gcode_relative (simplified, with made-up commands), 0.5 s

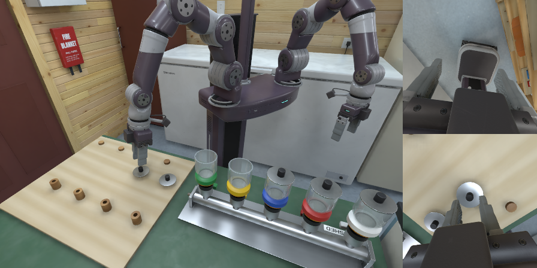R 97 -570 73, 2 -17 -99, -100 -10 0, 33. L 391 133 95, 0 0 -100, 0 -100 0, 94. Base. Camera 696 -672 537, -72 42 -54, 51 86 -2

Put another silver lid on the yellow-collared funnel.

T1 G91 G1 X0.8 Y-5.4 Z-28.8
